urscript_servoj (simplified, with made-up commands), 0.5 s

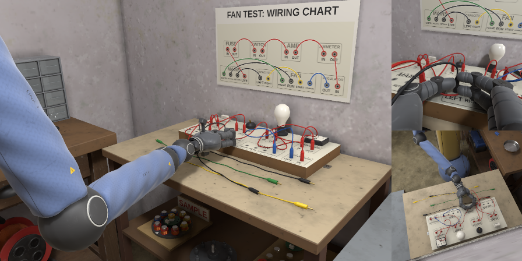R joints 9 18 -25 84 20 -7 108, 944 -241 64, 100 2 -8, 2 -100 5, 1, tips 0 -13 159, 15 10 160, -15 12 161. Torso joints 920. Base. Camera -93 -909 496, 75 58 -32, 60 -80 -4
servoj([0.1629, 0.3138, -0.4407, 1.4577, 0.3417, -0.1181, 1.8843])
rq_move(253)
set_thumb([0.000, -0.013, 0.159])
set_index([0.015, 0.010, 0.160])
set_middle([-0.015, 0.012, 0.161])
set_torso([0.920])
set_base([0.000, 0.000, 0.0000])

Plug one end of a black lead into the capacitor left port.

servoj([0.1604, 0.3124, -0.4399, 1.4567, 0.3432, -0.1140, 1.8863])
rq_move(228)
set_thumb([0.000, -0.021, 0.159])
set_index([0.015, 0.020, 0.160])
set_middle([-0.015, 0.019, 0.159])
set_base([0.000, 0.000, -0.0004])
